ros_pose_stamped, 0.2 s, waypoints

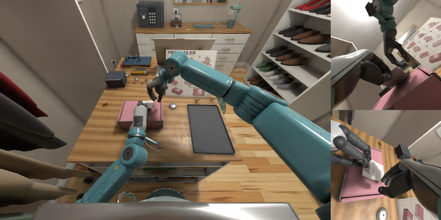R 542 45 124, -7 -5 -100, 56 83 -9, 14, tips 15 32 124, 21 61 125, 4 61 126. L 478 98 126, 85 6 -53, -53 -1 -85, 0, tips 15 -41 123, 21 -52 124, 4 -53 125. Base. Head 0 50. Camera 138 0 518, 64 0 -77, 0 -100 0
right_pose: {position: {x: 0.5419, y: 0.0447, z: 0.1244}, orientation: {x: -0.293, y: -0.955, z: 0.037, w: 0.028}}
right_gripper: {position: 0.0142}
right_thumb: {thumb_x: 0.0148, thumb_y: 0.0320, thumb_z: 0.1241}
right_index: {index_x: 0.0209, index_y: 0.0611, index_z: 0.1255}
right_middle: {middle_x: 0.0042, middle_y: 0.0613, middle_z: 0.1255}
left_pose: {position: {x: 0.4784, y: 0.0982, z: 0.1255}, orientation: {x: -0.631, y: 0.607, z: -0.325, w: 0.358}}
left_gripper: {position: 0.0000}
left_thumb: {thumb_x: 0.0149, thumb_y: -0.0411, thumb_z: 0.1232}
left_index: {index_x: 0.0207, index_y: -0.0521, index_z: 0.1243}
left_middle: {middle_x: 0.0043, middle_y: -0.0527, middle_z: 0.1252}
base: {forward: 0.0000, left: 0.0000, turn_left: 0.000}
head: {pan: -0.001, tilt: 0.872}

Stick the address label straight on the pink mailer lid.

right_pose: {position: {x: 0.5431, y: 0.0784, z: 0.1116}, orientation: {x: -0.242, y: -0.969, z: 0.048, w: 0.014}}
right_gripper: {position: 0.0144}
right_thumb: {thumb_x: 0.0148, thumb_y: 0.0316, thumb_z: 0.1243}
right_index: {index_x: 0.0208, index_y: 0.0610, index_z: 0.1258}
right_middle: {middle_x: 0.0042, middle_y: 0.0612, middle_z: 0.1255}
left_pose: {position: {x: 0.4690, y: 0.0977, z: 0.1075}, orientation: {x: -0.631, y: 0.607, z: -0.325, w: 0.358}}
left_gripper: {position: 0.0004}
left_thumb: {thumb_x: 0.0154, thumb_y: -0.0481, thumb_z: 0.1210}
left_index: {index_x: 0.0203, index_y: -0.0464, index_z: 0.1219}
left_middle: {middle_x: 0.0047, middle_y: -0.0498, middle_z: 0.1238}
base: {forward: -0.0004, left: 0.0000, turn_left: 0.000}
head: {pan: -0.003, tilt: 0.872}
